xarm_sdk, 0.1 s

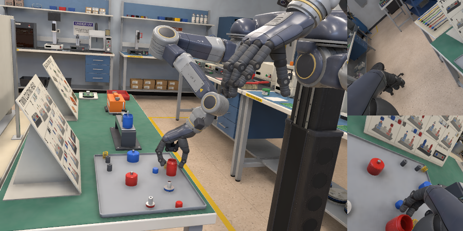R 374 -29 905, 0 -1 -100, 86 -50 0, 43, tips 15 18 124, 24 76 125, 6 76 125, -10 40 66, -21 39 60. L 361 381 1226, 0 0 -100, -100 0 0, 96, tips 15 12 123, 21 -106 124, 4 -106 125, -13 -107 122, -28 -104 102. Base. Camera 664 867 1314, -29 -92 -26, -96 28 8
right.set_servo_cartesian([374.3, -28.8, 904.9, 179.9, 0.3, 59.9])
right.set_gripper_position(381)
right.move_thumb(15.0, 17.6, 124.0)
right.move_index(23.8, 75.7, 125.3)
right.move_middle(6.3, 75.5, 125.1)
right.move_ring(-9.8, 40.2, 65.9)
right.move_little(-21.5, 39.2, 59.5)
left.set_servo_cartesian([361.3, 381.2, 1225.9, 179.8, 0.1, -90.2])
left.set_gripper_position(850)
left.move_thumb(15.1, 12.0, 123.1)
left.move_index(21.1, -105.7, 124.2)
left.move_middle(4.0, -106.2, 125.3)
left.move_ring(-12.5, -106.9, 121.5)
left.move_little(-28.1, -104.4, 102.2)
base.move(0.0, 0.0, 0.0)

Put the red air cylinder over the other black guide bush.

right.set_servo_cartesian([374.3, -29.0, 905.1, 179.9, 0.3, 59.8])
right.set_gripper_position(312)
right.move_thumb(15.0, 22.1, 124.0)
right.move_index(23.8, 71.2, 125.3)
right.move_middle(6.3, 71.0, 125.1)
right.move_ring(-9.9, 40.2, 66.6)
right.move_little(-21.3, 39.3, 59.5)
left.set_servo_cartesian([361.4, 381.3, 1225.9, 179.8, 0.2, -90.3])
base.move(0.1, 0.0, 0.0)
